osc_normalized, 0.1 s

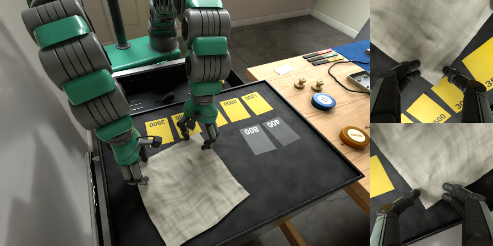R 800 -207 985, 12 13 -98, 86 -50 4, 44, tips 0 -31 145, 12 30 147, -12 30 147. L 793 -31 985, 13 -12 -98, -83 -56 -4, 43, tips 0 31 145, 12 -29 147, -12 -29 147. Camera 1060 -236 1474, -54 33 -77, 50 87 2

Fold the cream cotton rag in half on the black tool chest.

[-0.003, 0.003, -0.003, 0.000, 0.000, 0.000, 0.31, 0.000, 0.000, 0.000, 0.000, 0.000, 0.000, 0.000, 0.000, 0.000, 0.006, 0.002, -0.005, 0.000, 0.000, 0.000, 0.31, 0.000, 0.000, 0.000, 0.000, 0.000, 0.000, 0.000, 0.000, 0.000]
